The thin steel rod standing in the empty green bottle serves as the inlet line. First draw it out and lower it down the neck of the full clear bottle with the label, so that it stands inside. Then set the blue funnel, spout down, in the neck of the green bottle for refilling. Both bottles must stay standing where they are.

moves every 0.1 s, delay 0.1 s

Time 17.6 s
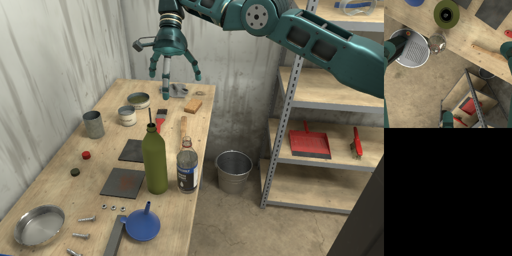C537 R487598435500600500515500599148t500416653i573542653m427542653e543544415

hold
R498500501500500501500t500506500i495497500m505497500
R495501501500501502500t500512500i490494500m510494500
R489502503501501505500i490494500m510494500
R484502505502502507500t500509500i491495500m509495500
R479503507502502510500t500506500i491495500m509495500e497530503
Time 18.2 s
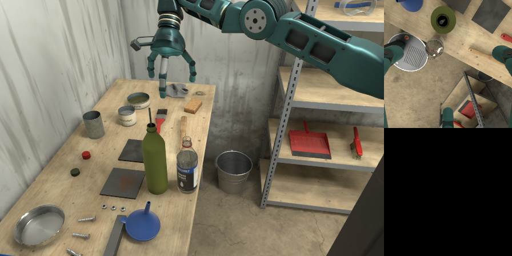C537 R482598437494600501517500599126t500428653i562536653m438536653e542547416

R475503507502503513500t500505500i491495500m509495500e495537505
R474504507503503515500t500505500i491495500m509495500
R475503507503503516500t500507500i491495500m509495500
R479503505503502516500t500508500i491495500m510495500
R484502503503502516500t500508500i490494500m510494500
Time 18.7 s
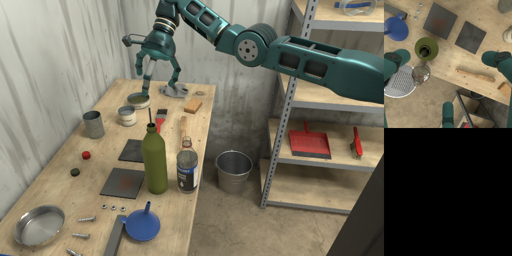C537 R469600440469595507522500598099t500438653i549528653m451528653e541567417

R488503500504502516500t500508500i490494500m510494500
R492503499504502516500t500508500i490494500m510494500
R496503497504502516500t500508500i490494500m510494500
R500503496504502516500t500508500i489494500m511494500
R505503494504502516500t500511500i489494500m510494500
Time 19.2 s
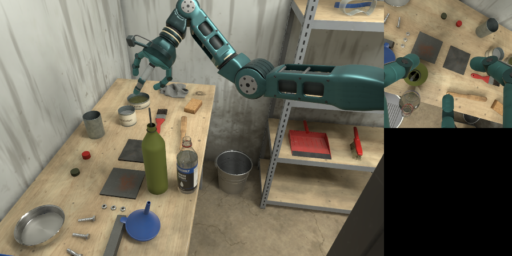C537 R465601440444582514525500597069t500450653i534520653m466520653e545591416

R509504493504501516500t500512500i495497500m505497500
R512505491504501516500t500512500i496498500m504498500
R515506490505501516500t500506499i498499499m502499499
R517508488505502516500t500507498i488493496m512493496
R518509487505502515500t500503500i499499500m501499500
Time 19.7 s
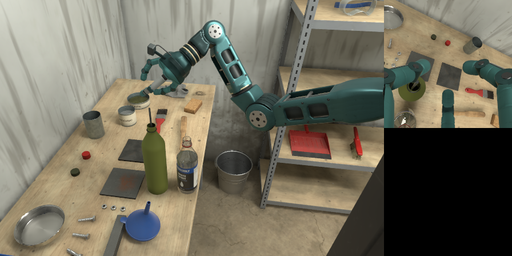C537 R470604435424561522528500596046t500465652i526515652m474515652e556615410

R518509486506501515500t500504501
R518510486506501515500t500500501i503501501m497501501
R516512486506501516500t500502500i503501500m497502500
R514513485506501516500
R512514485506501515500
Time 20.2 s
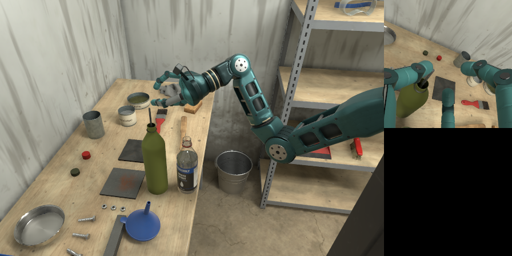C537 R479609428411535529530498595045t500468653i526515652m474515652e572635399

R509515485505502515500
R506517486504502515500
R505520487504503515500
R506520490504504513500
R506519493503504511500
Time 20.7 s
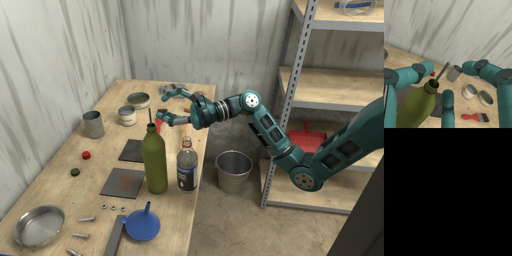C537 R482617421407509535535499593046t500469652i527515652m473516652e588646384

R505514495502504508500
R504511498501503505500
R502506499501502502500
R501503500
hold
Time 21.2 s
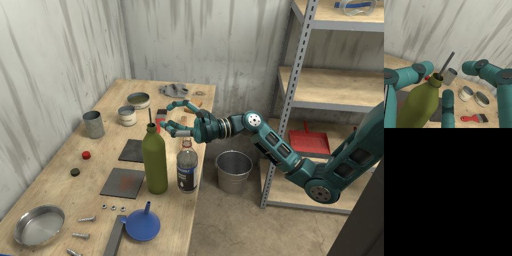C537 R484622420408500540540500592046t500469652i527515652m473516652e594648379

hold
R499500500
R497500502t500505500i496498500m503498500
R493500504
R487501508t500505500m503498500
R482502511t500505500i496498500m503498500
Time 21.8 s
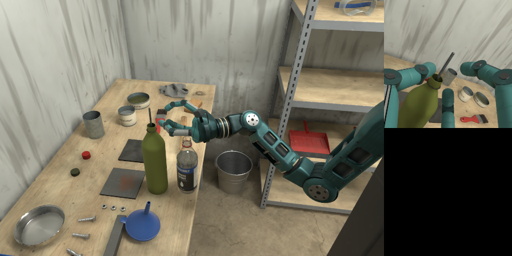C537 R481622422408500540540500592038t500473652i524514652m476514652e592648381

R479502512t500503500m503498500
R480502511m503498500
R483501509t500503499i497498499m503498499
R487500507t500506498i493496498m507496498
R492499504t500501500i499500500m501500500
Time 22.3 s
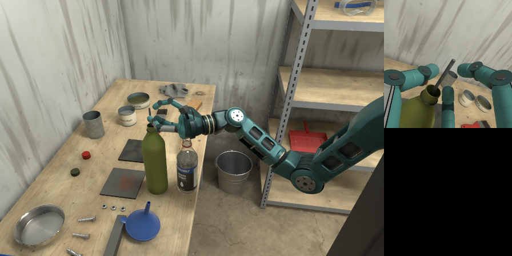C537 R472622427408500540540500592027t500479652i519511651m480511651e584644386

R495500502t500498501i501501501
hold
Rm499501501
hold
Rt500505500i496498500m503498501
Rm504498500
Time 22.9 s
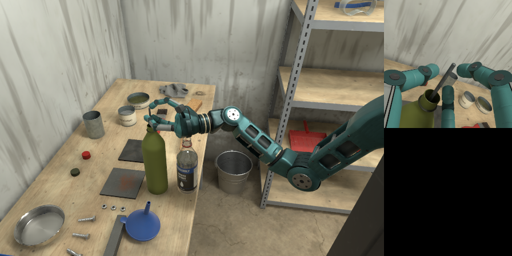C537 R470622428408500540540500592029t500478653i519511652m480512652e583644386

Rt500505500m504497500
Rt500505500i496498500m505497500
Rt500505500i496498500
Rt500505500i496498500m505497500
Rt500505500i496498500m505497500
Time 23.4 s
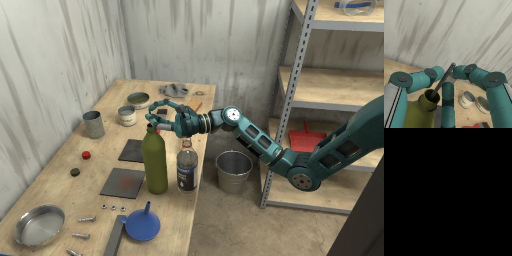C537 R471622428408500540540500592014t500486653i514508652m486508653e583644386

Rt500505500i496498500m505497500
Rt500500499i495497500m501500500
Ri495497500m500500499
Rt500506498i496498498m506497497
Rt500510496i493496495m510494495
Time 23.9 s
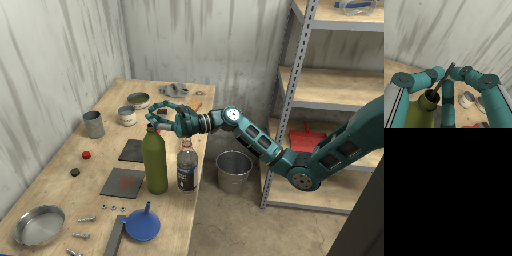C537 R471622428408500540540500592009t500486653i510506653m488507653e583644386

Rt500513495i490494493m513493493
hold
hold
hold
R500498500
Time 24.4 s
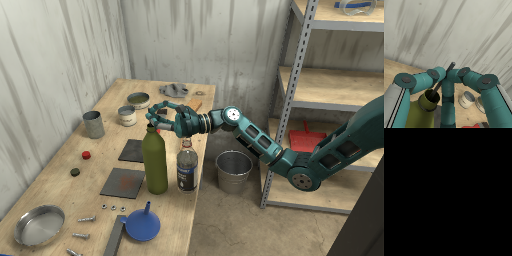C537 R471622428408500540540500592001t500489653i507504651m494504651e583644386

R500494500t500507497i498499498m504498498
R500487500
R500480500
R500472500
R501463500
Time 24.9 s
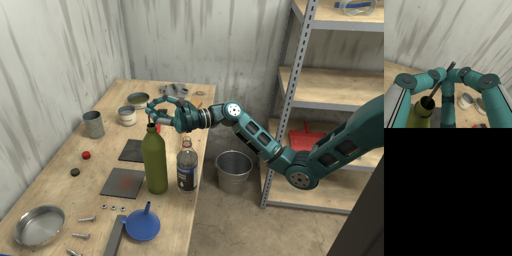C537 R470615428408500540540500592002t500489653i507504650m493504651e580643388

R501455500
R500449500
R500445500
R500443499
R500442500
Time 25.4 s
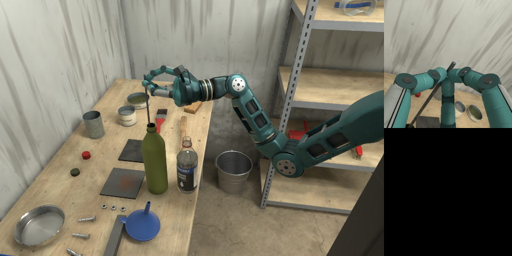C537 R471589428408500540540500592002t500489653i507504650m493504651e570635395

R500442500
R501442500
R501443499
R501443499
R502445499
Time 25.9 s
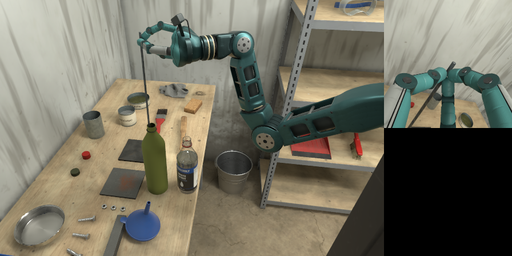C537 R471559427408500540540500592002t500489653i507504650m493504651e555618405

R505452500
R509459500
R515470500500499501500
R520480500500498501500
R525494500500497500500
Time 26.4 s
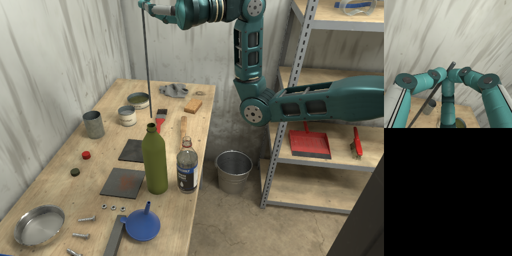C537 R476540427408500539539500592002t500489653i507504650m493504651e549604412

R528505501500495500500
R530516501500493500500
R531521501500491500500
R529524501500489500500
R526525502500489500500
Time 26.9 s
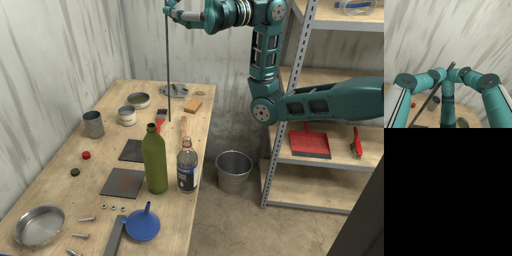C537 R491547427403500526526500597002t500489653i507504650m493504651e561612419

R522522501500490500500
R517517501500492500500
R511512500500495500500
R506508500500497500500
R503504500
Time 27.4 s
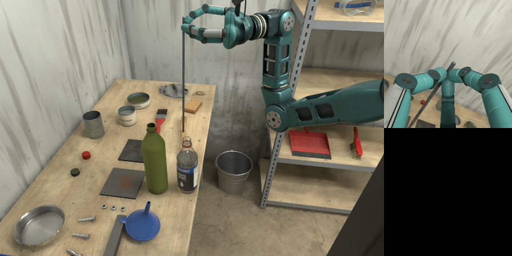C537 R499556427401500514514500599002t500489653i507504650m493504651e571619421

hold
hold
hold
R501500500
R501501500
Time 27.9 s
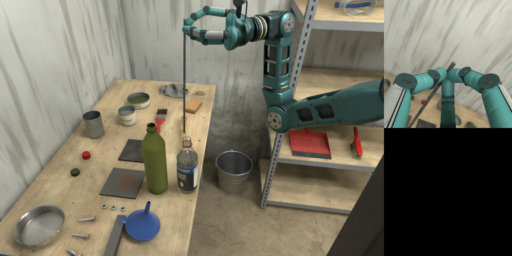C537 R500556427401500513513500599002t500489653i507504650m493504651e571619421

R503504500
R504506500
R504510500
R503513500
R501516500
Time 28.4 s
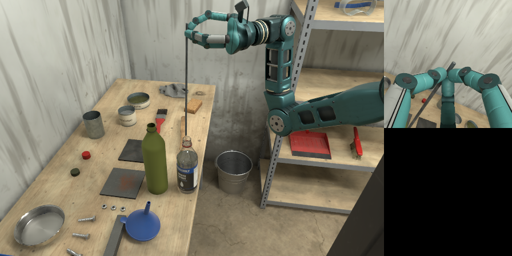C537 R501560428401500514514500599002t500489653i507504650m493504651e574623419

R500517500
R499516500
R498514500
R498510500
R499506500
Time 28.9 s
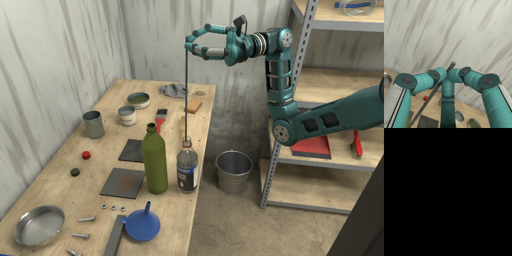C537 R501568428401500514514500599002t500489653i507504650m493504651e577628415

R500502500
hold
R500500500
hold
R500500500
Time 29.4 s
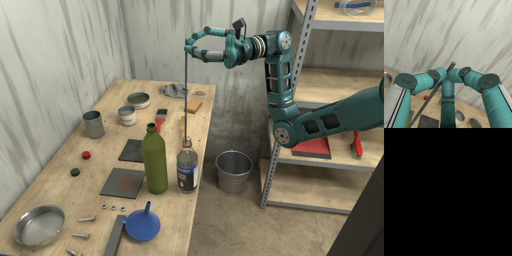C537 R500569428401500514514500599002t500489653i507504650m493504651e577628414

R500502500
R500507500e500507501
R501513500e499513501
R501518500e499519502
R500522500e500521501
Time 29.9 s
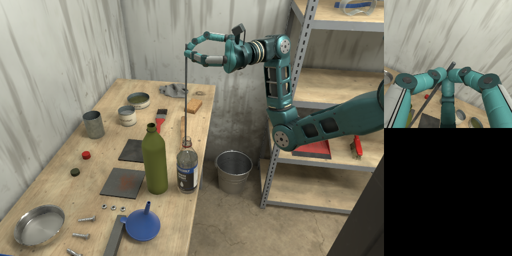C537 R501574428401500514514500599002t500489653i507504650m493504651e577633414

R500527500e501525498
R500527500e502525497
R500524500e501523499
R500523500e500522500
R500523500e500522500
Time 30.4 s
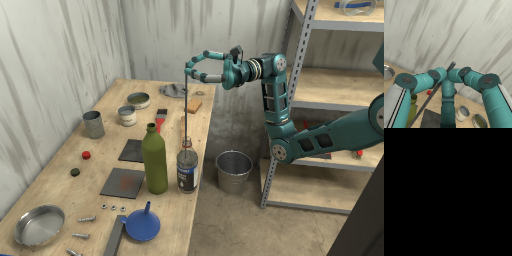C537 R500587428401500514514500599002t500489653i507504650m493504651e578646413

R500521500e500521501
R501521500e500521501
R501521500e500521501
R500523500e500522500
R500522500e500522500
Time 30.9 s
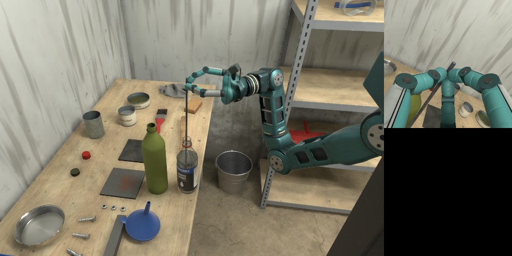C537 R500599428401500514514500599002t500489653i507504650m493504651e578658413

R500521499e499521501
R500521500e500522501
R500521500e499521501
R500522500e500522500
R501521500e500521501
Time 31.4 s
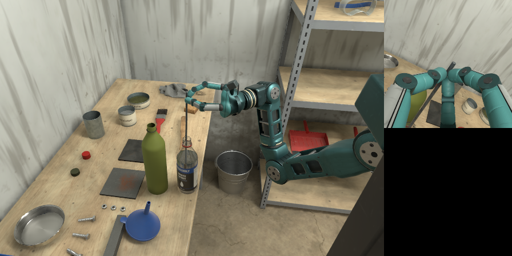C537 R500610428401500514514500599002t500489653i507504650m493504651e578669413

R501522500e500522500
R500522500e500522500
R500520499e499521501
R500516499e497518504
R500511500e498513504
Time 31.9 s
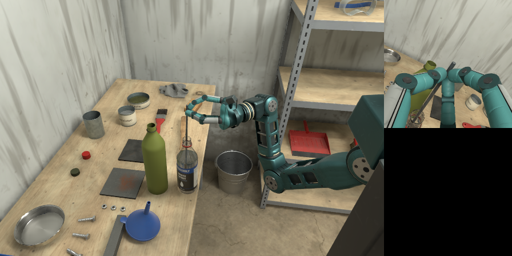C537 R500621428401500514514500599002t500489653i507504650m493504651e577680414

hold
R500501500
hold
hold
hold
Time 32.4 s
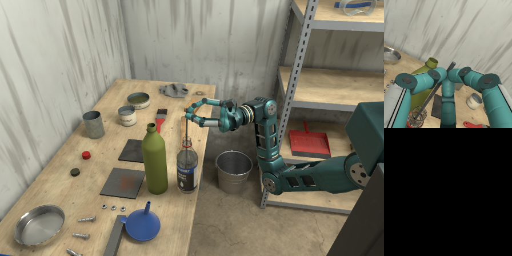C537 R500622428401500514514500599002t500489653i507504650m493504651e577682414

hold
Rt500503498i500500499m501500499
R501500500t500492499i509505501m491505501
Rt500485499i517510502m482510501
Rt500484500i518510503m481511502
Rt500487500
Ri506504500
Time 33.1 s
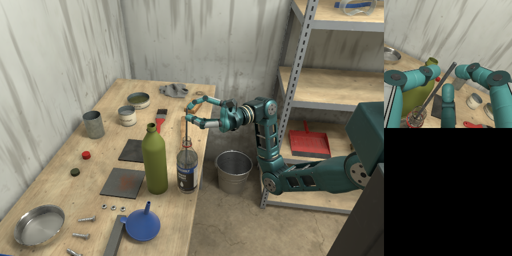C537 R501622428401500514514500599030t500476652i520512652m480511652e577682414

hold
hold
R501500500
R502500500
R502501500
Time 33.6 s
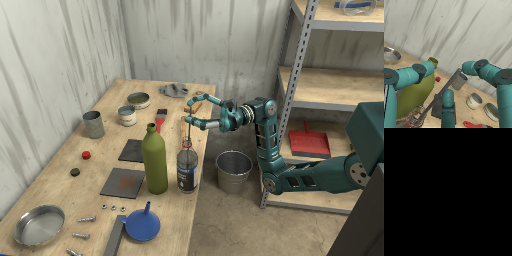C537 R501622428401500514514500599045t500470652i527515652m473515653e577682414

hold
R501500499
hold
R500500500
hold
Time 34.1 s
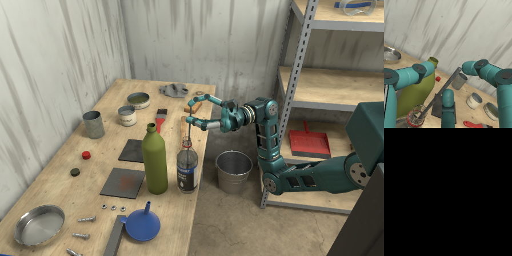C537 R501623428401500514514500599045t500470652i527515652m473515653e577682414

R502500500
R506500499
R512500498
R518500497
R522504494
R524509490501501501500
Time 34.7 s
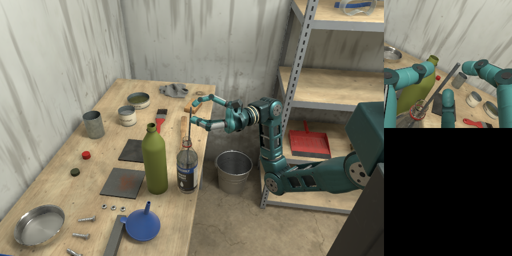C537 R507623427401500514514500599045t500470652i527515652m473515653e581684414

R520516484502501502500
R513523478503501503500
R502531473503501504500
R493536469503501505500
R485538468502499506500
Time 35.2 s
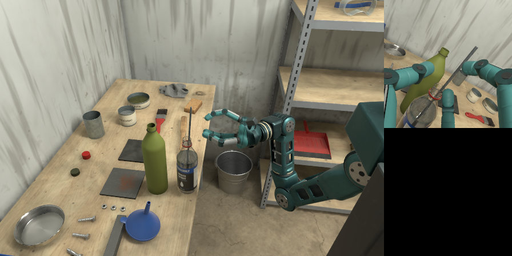C537 R513634416401494516516497599045t500470652i527515652m473515653e591697396

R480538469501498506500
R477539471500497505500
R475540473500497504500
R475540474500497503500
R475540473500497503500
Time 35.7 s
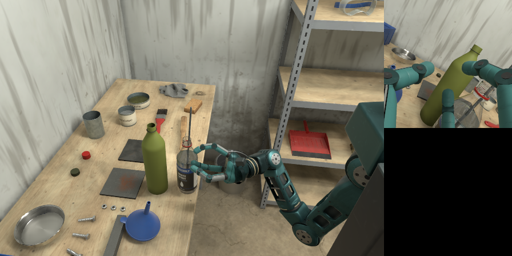C537 R502654401402485512513497599045t500470652i527515652m473515653e601703376

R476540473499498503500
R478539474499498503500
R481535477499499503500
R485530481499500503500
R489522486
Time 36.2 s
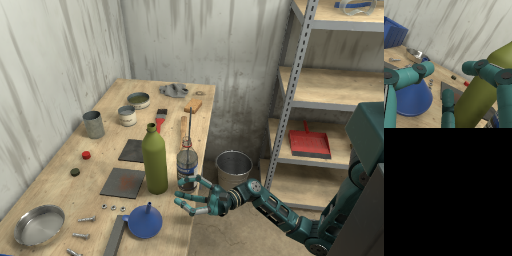C537 R491674388403479510510499599045t500470652i527515652m473515653e605704371

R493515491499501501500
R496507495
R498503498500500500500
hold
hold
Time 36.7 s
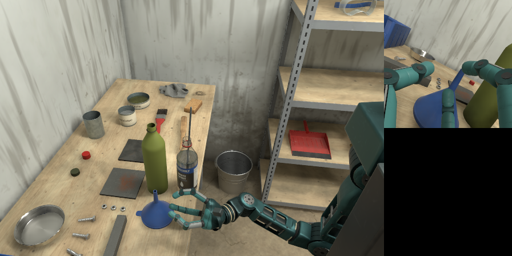C537 R488679384403478511511500599045t500470652i527515652m473515653e605704370

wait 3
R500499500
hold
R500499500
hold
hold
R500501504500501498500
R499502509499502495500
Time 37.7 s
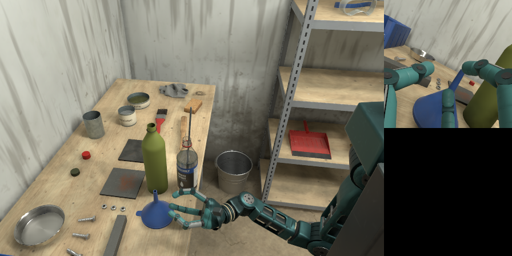C537 R488679384403478511511500599045t500470652i527515652m473515653e605704370

R497504517498504491500
R494507523498505488500
R490507525498505488500
R486508523499504489500
R481507517499503493500
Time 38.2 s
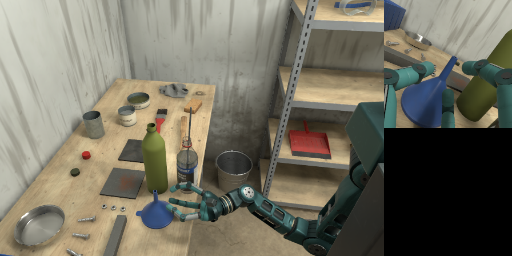C537 R484682394402495518518500598045t500470652i527515652m473515653e600704373

R478506510
R479504505500501499500
R483503503
R489502502
R493501502
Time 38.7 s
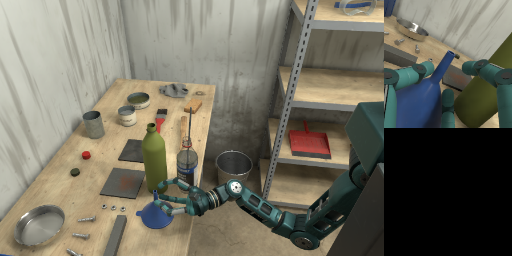C537 R475685399402500520520500598045t500470652i527515652m473515653e593702376

hold
R499500500
hold
Rt500504500i496498500m505497499
hold
Rm505497500
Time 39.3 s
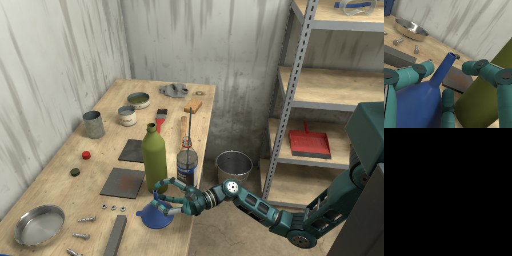C537 R473685399402500520520500598041t500471652i525515652m475514652e591702377

Rt500504500i496498500m504498500
Rt500504500i496498500m504498500
Rt500504500m504498500
Rt500499500i496498500m504498500
Ri496498500m504498500
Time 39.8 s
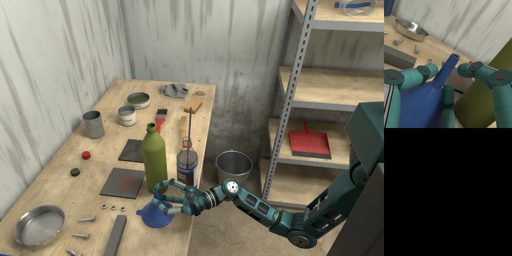C537 R473685399402500520520500598030t500476652i520512652m481511652e591702377

Rm504497500
Ri496498500m504498500
Ri496498500m504498500
Ri496498500m504497500
Ri496498500m505497500
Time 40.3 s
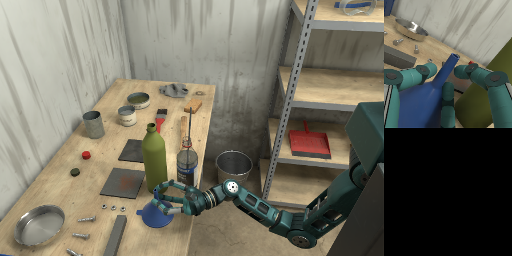C537 R473685399402500520520500598023t500474652i515509652m486508653e591702377

Ri496498500m505497500
Ri496498500m505497500
Ri496498500m505497499
Ri496498500m506497499
Ri496498500
